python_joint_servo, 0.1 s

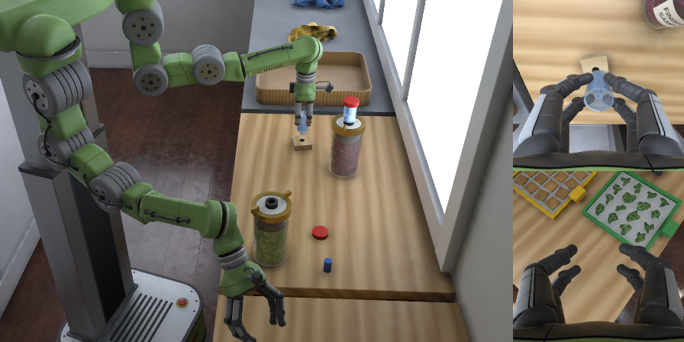R joints 15 -7 63 50 144 82 -94, 641 -395 113, 52 -35 -78, -56 -83 0, 60, tips 18 -38 147, 18 38 147, -18 38 147, -18 -38 147. L joints 31 1 82 18 45 -126 120, 494 442 107, -1 0 -100, 28 -96 0, 14, tips 19 14 145, 18 -15 145, -18 -13 145, -18 15 145. Torso joints 756. Base. Camera 881 -1112 1111, -26 75 -61, 94 33 0
right.servo_j([0.255, -0.122, 1.094, 0.881, 2.511, 1.434, -1.638])
right.gripper.move(0.060)
right.move_thumb(0.018, -0.038, 0.147)
right.move_index(0.018, 0.038, 0.147)
right.move_middle(-0.018, 0.038, 0.147)
right.move_ring(-0.018, -0.038, 0.147)
left.servo_j([0.536, 0.013, 1.436, 0.309, 0.778, -2.199, 2.091])
left.gripper.move(0.014)
left.move_thumb(0.019, 0.014, 0.145)
left.move_index(0.018, -0.015, 0.145)
left.move_middle(-0.018, -0.013, 0.145)
left.move_ring(-0.018, 0.015, 0.145)
torso.move(0.756)
base.move(0.000, 0.000, 0.000)

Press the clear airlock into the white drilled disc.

right.servo_j([0.255, -0.121, 1.096, 0.881, 2.511, 1.435, -1.639])
right.gripper.move(0.061)
left.servo_j([0.470, -0.028, 1.501, 0.323, 0.826, -2.278, 2.111])
left.gripper.move(0.000)
left.move_thumb(0.018, -0.003, 0.137)
left.move_index(0.018, 0.012, 0.131)
left.move_middle(-0.018, 0.011, 0.133)
left.move_ring(-0.018, -0.011, 0.132)
torso.move(0.755)
